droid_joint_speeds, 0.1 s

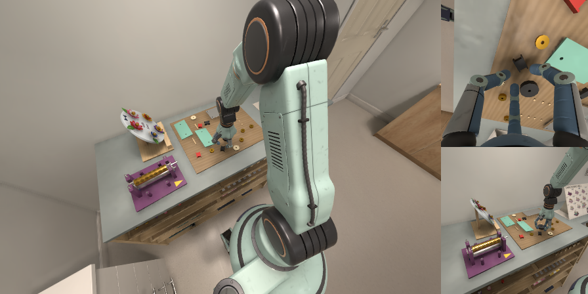R joints 8 26 118 1 31 -4, 421 -63 69, 0 -1 -100, 100 -8 0, 35, tips 0 -17 148, 33 19 147, -18 11 148. Torso joints 309. Base. Camera 33 176 691, 50 -27 -82, -47 -88 0

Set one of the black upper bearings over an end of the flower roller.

[0.00, 0.00, 0.00, 0.00, 0.00, 0.00, 0.81, 0.000, 0.000, 0.000, 0.000, 0.000, 0.000, 0.000, 0.000, 0.000, 0.000, 0.000, 0.000, 0.00]
